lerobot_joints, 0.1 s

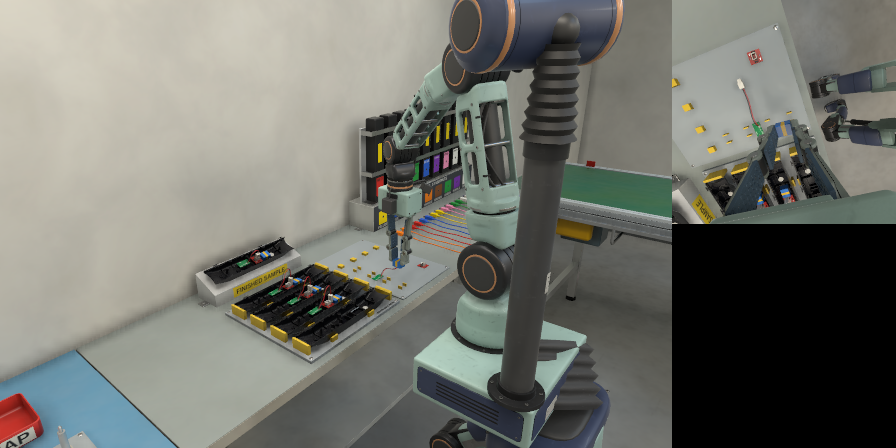R joints 9 8 -18 124 3 48 66, 359 -160 895, 0 0 -100, -100 8 0, 25. Torso joints 255. Base. Camera -306 800 1448, 63 -68 -37, -74 -67 -3
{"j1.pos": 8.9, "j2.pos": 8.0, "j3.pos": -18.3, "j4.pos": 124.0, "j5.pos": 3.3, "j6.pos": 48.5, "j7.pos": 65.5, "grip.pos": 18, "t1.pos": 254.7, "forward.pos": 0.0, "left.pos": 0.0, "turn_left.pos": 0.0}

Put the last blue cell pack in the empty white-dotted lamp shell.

{"j1.pos": 8.2, "j2.pos": 6.7, "j3.pos": -16.5, "j4.pos": 125.4, "j5.pos": 3.2, "j6.pos": 48.3, "j7.pos": 58.5, "grip.pos": 11, "t1.pos": 254.8, "forward.pos": 0.0, "left.pos": -0.1, "turn_left.pos": 0.0}
